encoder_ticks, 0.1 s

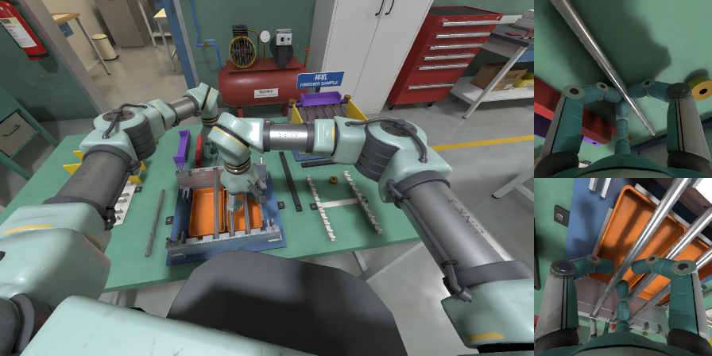R joints 88 -8 -92 90 -131 106 135, 418 150 865, 9 3 -100, -33 94 0, 27, tips 0 -21 133, 19 11 133, -19 11 132. L joints 84 29 -95 45 -117 96 -93, 647 322 799, 0 0 -100, 17 -99 0, 8, tips 0 16 131, 7 -7 130, -8 -7 130. Torso joints 302. Base. Camera 104 18 1334, 65 13 -75, 19 -98 0
3045,1961,1006,3068,554,3254,3582,27,0,-21,133,19,11,133,-19,11,132,2999,2378,964,2563,712,3141,989,8,0,16,131,7,-7,130,-8,-7,130,302,0,0,2048

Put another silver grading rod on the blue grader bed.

3069,1961,1020,3072,569,3270,3577,27,0,-22,132,18,11,132,-19,11,132,3022,2387,959,2580,714,3163,984,0,0,3,123,-7,3,118,6,3,118,302,0,0,2048
